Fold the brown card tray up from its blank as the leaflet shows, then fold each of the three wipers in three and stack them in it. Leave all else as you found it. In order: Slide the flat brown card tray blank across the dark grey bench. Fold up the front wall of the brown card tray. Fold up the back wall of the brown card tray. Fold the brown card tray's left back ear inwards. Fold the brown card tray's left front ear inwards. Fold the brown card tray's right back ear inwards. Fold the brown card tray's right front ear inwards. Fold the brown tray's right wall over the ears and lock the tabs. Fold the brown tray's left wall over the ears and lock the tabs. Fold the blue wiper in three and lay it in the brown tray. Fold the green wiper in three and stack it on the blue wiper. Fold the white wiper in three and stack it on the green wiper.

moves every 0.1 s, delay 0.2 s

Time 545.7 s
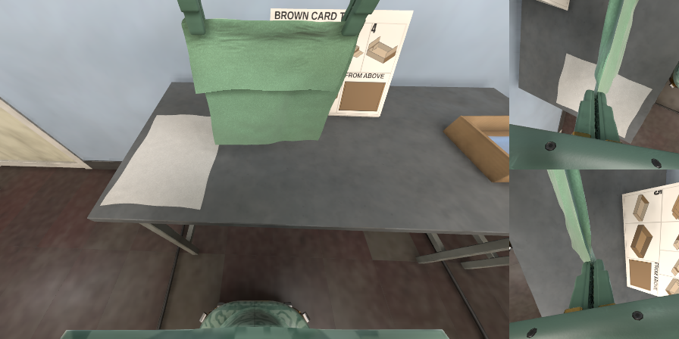C554 R535521326498594534497466594003e598492280 L482519323499594534503534406002e418494287 E500554

hold
hold
hold
hold
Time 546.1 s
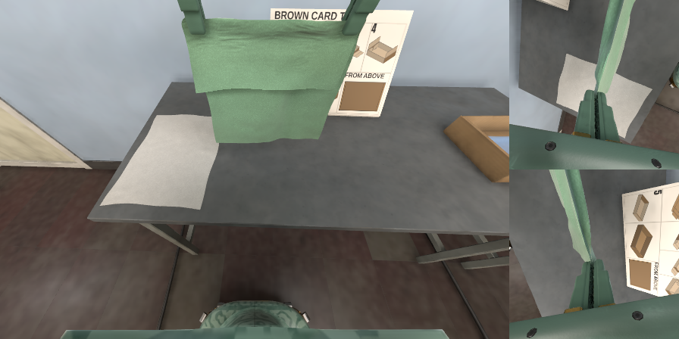C554 R535521326498594534497466594003e598492280 L482519323499594534503534406002e418494287 E500554

hold
hold
hold
hold
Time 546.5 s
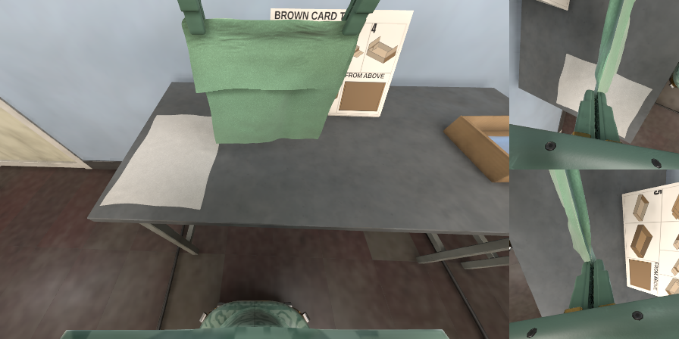C554 R535521326498594534497466594003e598492280 L482519323499594534503534406002e418494287 E500554

hold
B500499500
B500495500
L500499499 B500490500
B500485500
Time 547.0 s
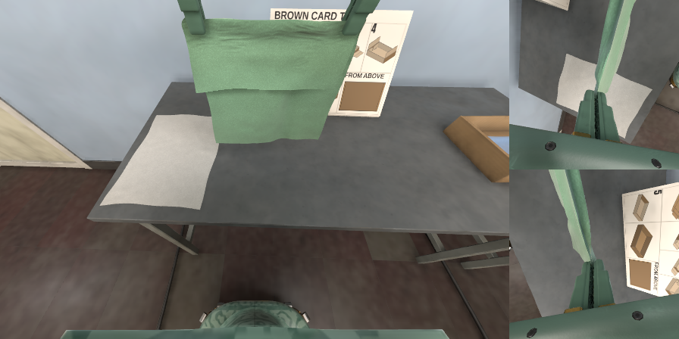C554 R535521326498594534497466594003e599492280 L482519323499594534503534406002e418494287 E500554

B500479500
B500474500
B500469500
B500465500
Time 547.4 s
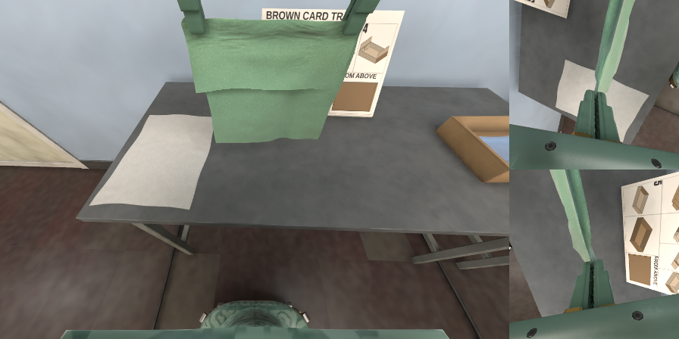C554 R535521326498594534497466594003e598492280 L482519323499594534503534406002e418494287 E500554

B500460500
B499455499
B499451499
B500447500
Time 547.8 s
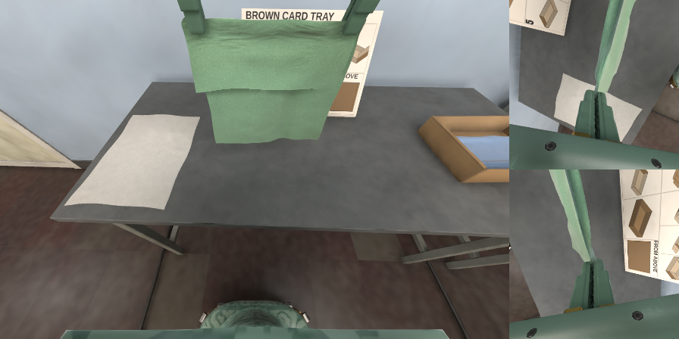C554 R535521326498594534497466594003e598492280 L482519323499594534503534406002e418494287 E500554

B500444500
B500442500
B500440500
B499438500
